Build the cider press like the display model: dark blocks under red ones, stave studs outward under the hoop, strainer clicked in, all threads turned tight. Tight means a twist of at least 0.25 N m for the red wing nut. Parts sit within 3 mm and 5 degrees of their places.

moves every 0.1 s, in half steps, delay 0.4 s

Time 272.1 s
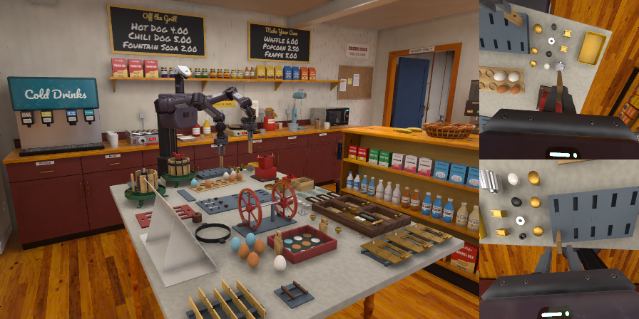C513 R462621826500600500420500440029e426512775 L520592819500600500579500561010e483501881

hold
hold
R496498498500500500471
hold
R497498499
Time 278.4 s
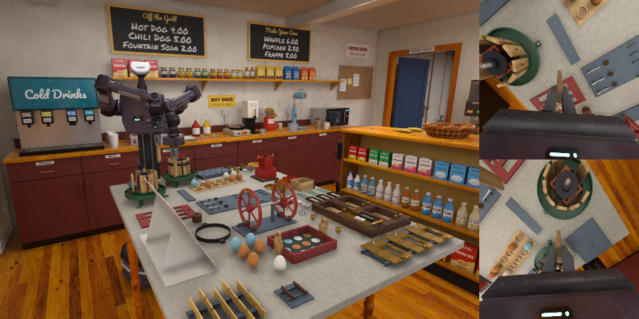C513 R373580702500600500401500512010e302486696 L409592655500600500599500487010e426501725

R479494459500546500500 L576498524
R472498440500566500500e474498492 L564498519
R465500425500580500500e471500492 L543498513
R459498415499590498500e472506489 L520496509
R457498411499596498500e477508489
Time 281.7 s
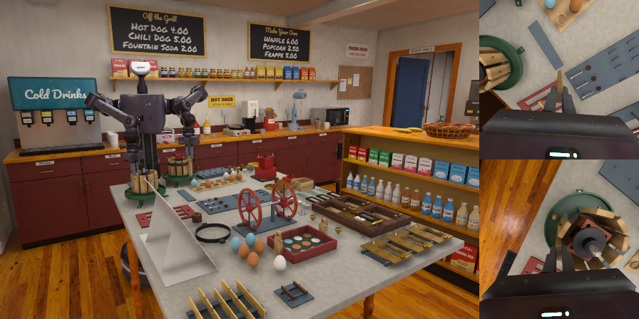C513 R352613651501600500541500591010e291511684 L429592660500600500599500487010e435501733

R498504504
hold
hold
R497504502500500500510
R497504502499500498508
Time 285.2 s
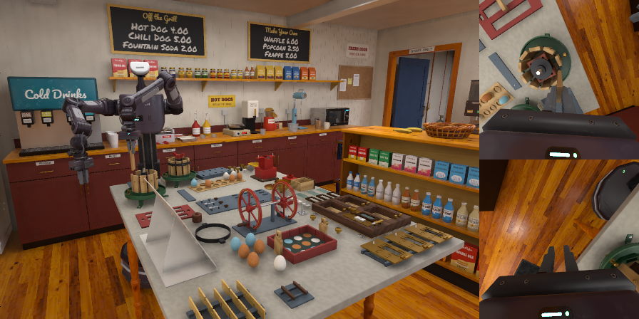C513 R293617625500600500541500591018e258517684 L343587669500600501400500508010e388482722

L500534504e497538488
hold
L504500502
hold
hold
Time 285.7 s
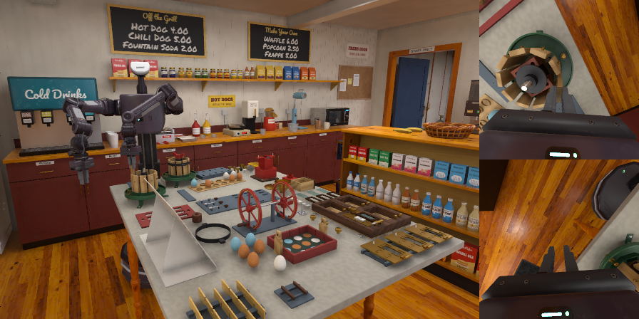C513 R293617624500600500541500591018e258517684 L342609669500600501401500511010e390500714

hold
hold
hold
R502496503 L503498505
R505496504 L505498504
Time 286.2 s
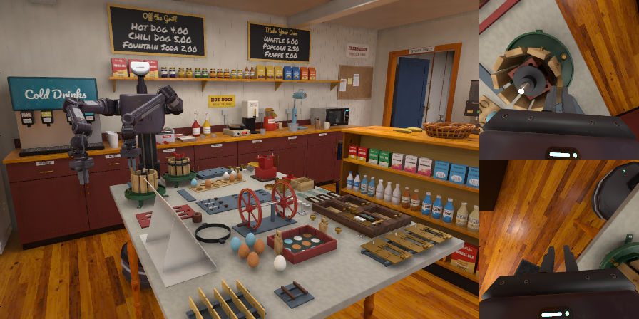C513 R293617625500600500541500591018e258517684 L342611669500600501401500511010e390502713

hold
L504498502
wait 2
L502506503
L501514502
L501516502
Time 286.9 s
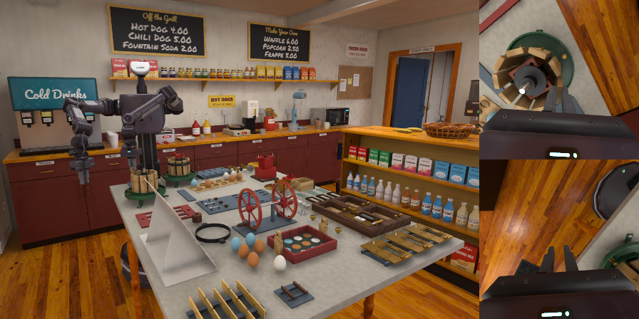C513 R294617625500600500541500591018e258517684 L343611669500600501401500511010e391502713

L501514502e501524494
L501516502e503528493
L504520502e499528494
L504518502
L503514505
L502506503
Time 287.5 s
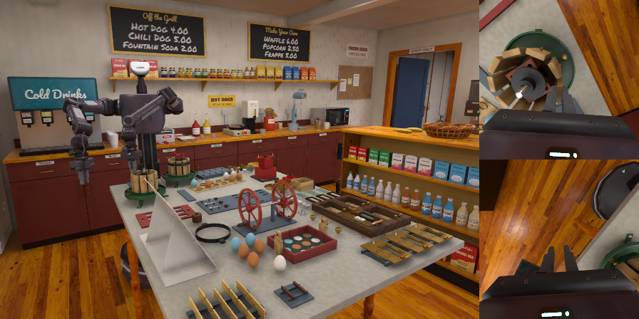C513 R294617625500600500541500591018e258517684 L343614668500600501401500511010e391505713

L502502503
hold
hold
L504498502500500500510
L504498502500500500508
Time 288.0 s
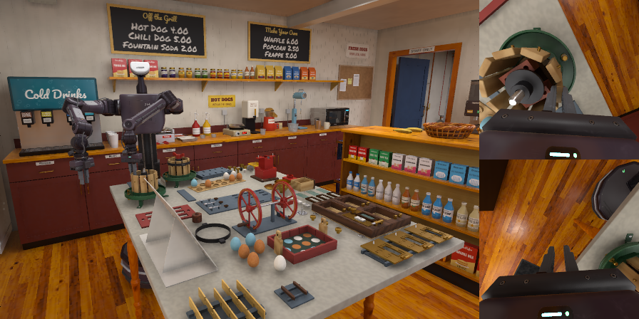C513 R294617625500600500541500591018e258517684 L343619669500600501401500511010e391509712

hold
hold
R500488504 L500490504
R500470504 L500472504
R500448504 L500450504
R500430504 L502430503
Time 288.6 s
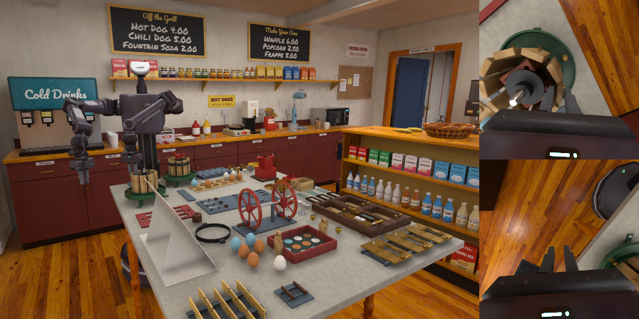C513 R294617624500600500541500591018e258517684 L343619668500600501401500511019e391509712

R500422504 L502422503
R502422503 L502424503
R502436503 L502438503
R502454503 L502454503
R500472504 L501474502
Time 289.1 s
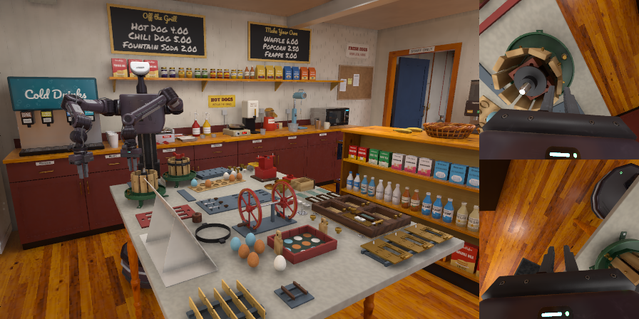C513 R293607625500600500541500591018e256512686 L343609668500600501401500511018e393503713

L501488502
hold
hold
hold
B500501499
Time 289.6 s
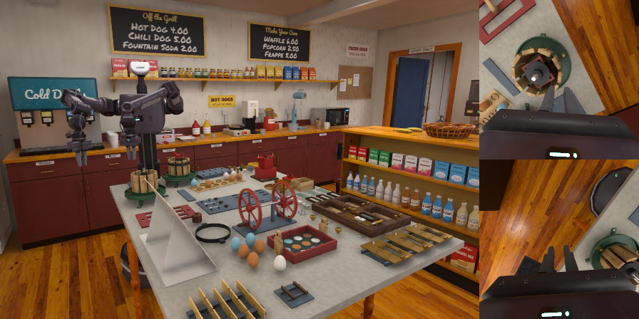C513 R294591625500600500541500591018e256505687 L343594668500600501401500511018e394495716

R502498503 B498504498
B495508497
B493512496
B491517495
L504498507 B489521493
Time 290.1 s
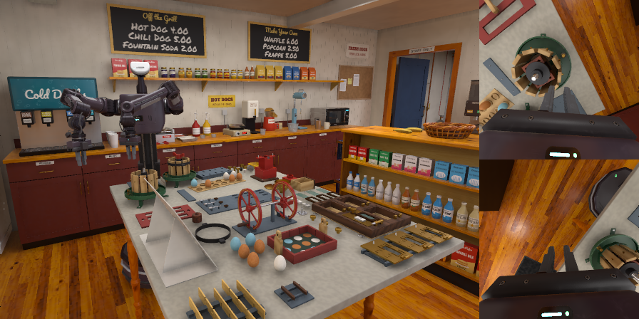C513 R293592625500600500541500591018e256505687 L343594668500600501401500511018e394495716

B486525491
B484528490
B482532489
B481536487
B479539486
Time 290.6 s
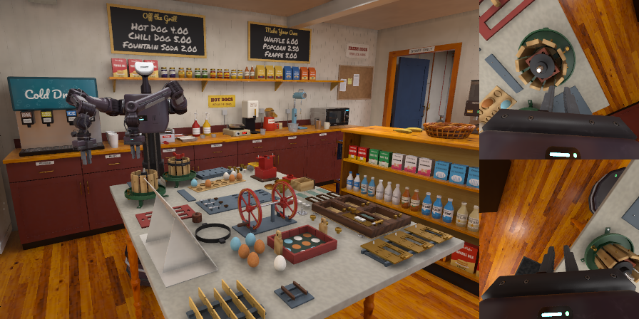C513 R297591632500600500543500590018e260505695 L348594675500600501401500514018e400495721

B477543485
B475546484
B474549483
B472551482
B471554481
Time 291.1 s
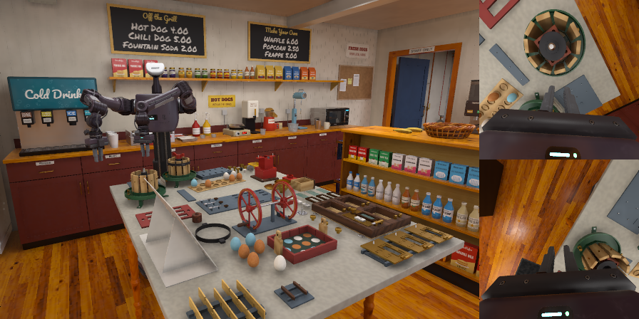C513 R306592649500600500548500588018e272505712 L358594689500600501402500518018e412495732

B470556480
B469558480
B468559479
B467561479
B467563478
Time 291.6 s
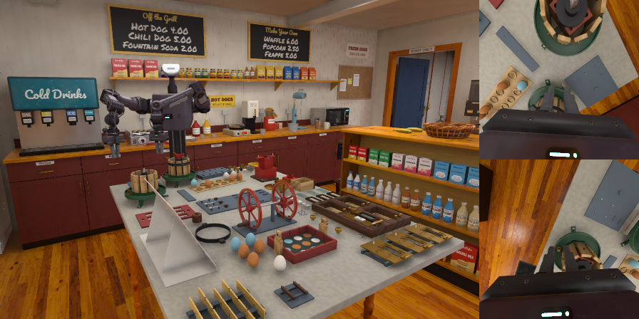C513 R320592673500600500554500584018e290505737 L375594709500600501403500525018e431495748

B466564478
B466564477
B466564477
B466564477
B465564478
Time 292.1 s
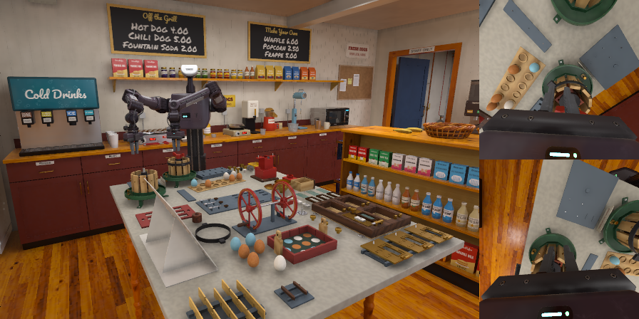C513 R340591699500600500560500580018e314505766 L398594731500600501406500533018e456495764

B465565478
B466564478
L504498502 B467562478
B468561479
B469560479
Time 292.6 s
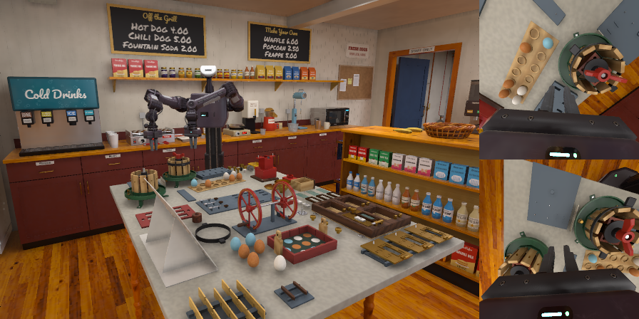C513 R362592725500600500567500574018e343505794 L423594752500600501409500541018e483495780

B469558479
B470555480
B471553481
B473551482
B474548483
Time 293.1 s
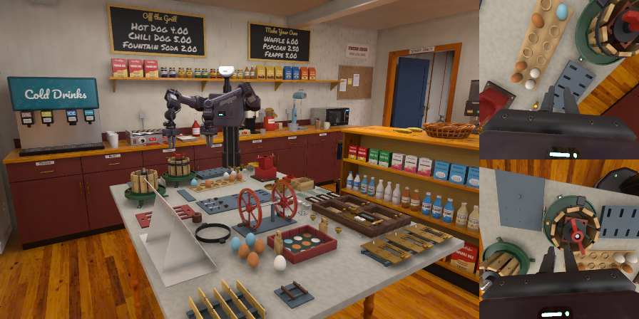C513 R386591748500600500573500568018e373505818 L449594770500600501413500549018e512495793

B476545485
B477542486
B479538486
B481535487
B483531489
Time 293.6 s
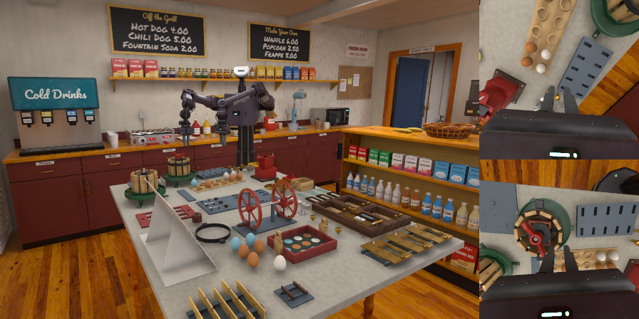C513 R407591766500600500578500563018e399505837 L471594783500600501416500555018e536495802

B485528490
B487524492
B489520493
B491516494
B493512496
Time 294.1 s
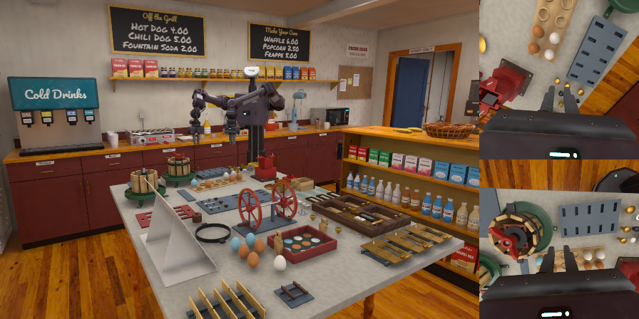C513 R423591778500600500581500559018e419505850 L487594792500600501419500559018e554495807

B496507498
B498503499
hold
hold
hold
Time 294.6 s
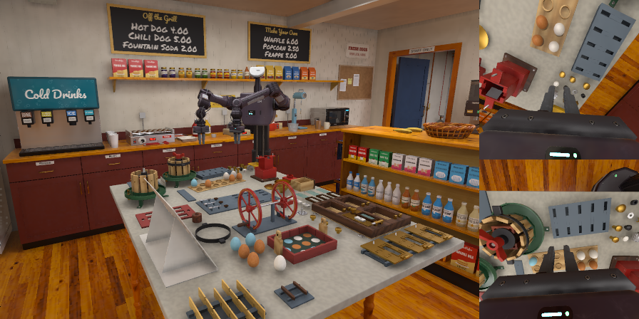C513 R430591783500600500582500557018e430505855 L495594795500600501420500561018e563495810

hold
hold
B500501499
B499504496
B498510491
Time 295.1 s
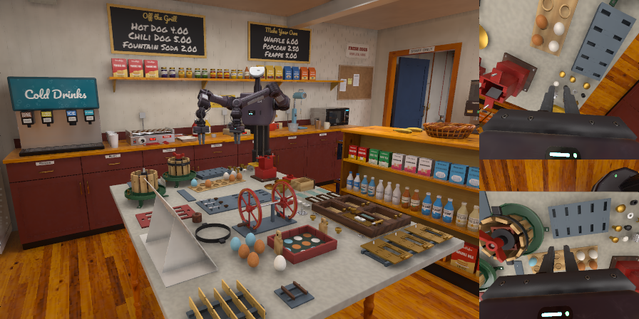C513 R430592783500600500582500557018e430505856 L495594795501600501420500561018e564495810

B497516486
B497521480
B496527475
B495533470
B494537466
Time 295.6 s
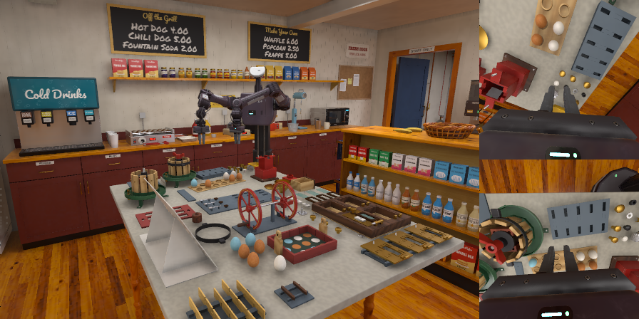C513 R430592785501600500583500556018e432505857 L495594796501600501422500562018e565495809

B493541461
B493546457
B493551453
B493555449
B492558446
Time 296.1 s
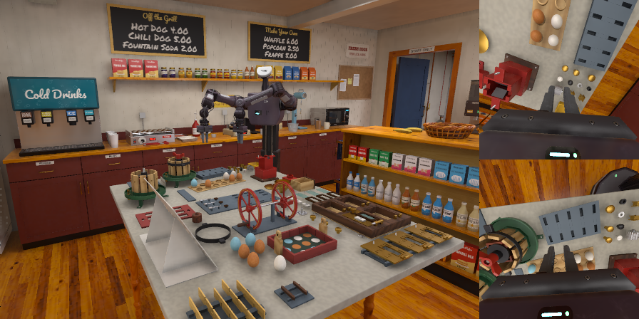C513 R436591795500600500589500546018e443505866 L501594799501600501429500570018e571495805

B491561444
B491564441
B492567438
B492569436
B491570435
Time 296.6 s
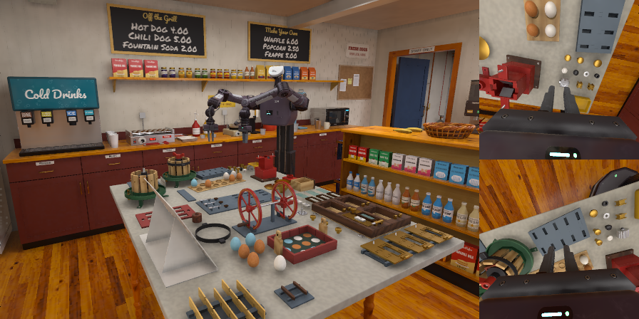C513 R446591813500600500596500528018e466505880 L511594804501600500444500583018e580495797

B491571434
B491571434
B491572433
B491572434
B491571435
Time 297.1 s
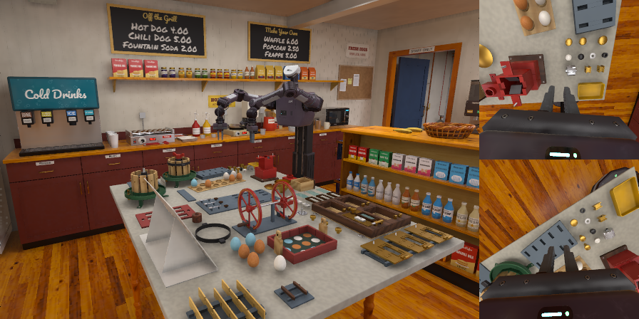C513 R463591831500600500600500504018e499505892 L525594806501600500466500594018e590495783

B491569436
B492567437
B492565439
B492563441
B492560445
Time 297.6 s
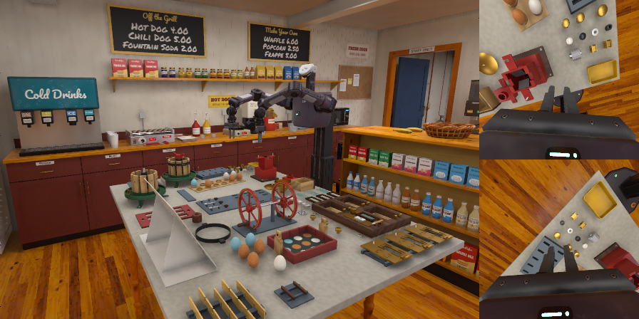C513 R486591845500600500598500478018e536505894 L539594806501600500491500600018e596495767

B492556448
B492553451
B493549454
B493544459
B494539463
